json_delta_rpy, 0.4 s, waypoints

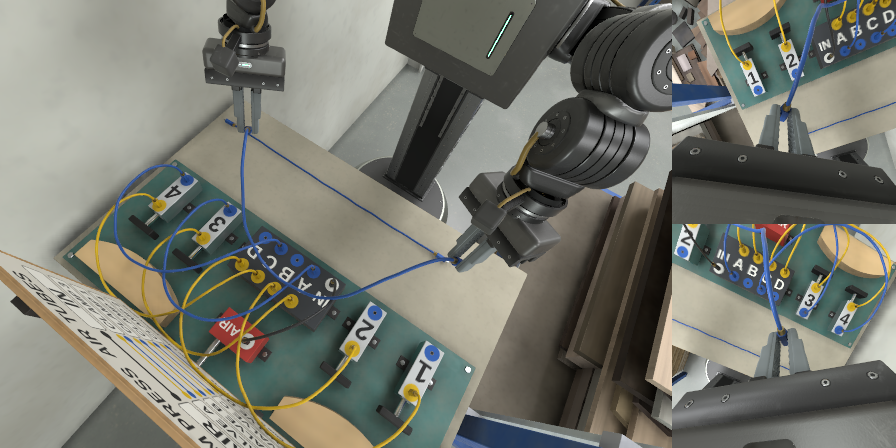R 627 -162 331, 31 10 -95, 63 -76 12, 12. L 615 238 330, 32 -4 -95, -54 -82 -16, 12. Base. Camera 865 160 768, -37 -20 -91, -59 80 7

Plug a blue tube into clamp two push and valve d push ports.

{"right": {"position": {"x": 33.8, "y": 35.7, "z": -12.9}, "rotation": {"roll": 10.1, "pitch": -12.2, "yaw": -11.5}, "grip": 0.00}, "left": {"position": {"x": 33.8, "y": -34.0, "z": -13.0}, "rotation": {"roll": -9.5, "pitch": -13.3, "yaw": 12.1}, "grip": 0.00}, "base": {"forward": 0.1, "left": 0.0, "turn_left": 0.0}}
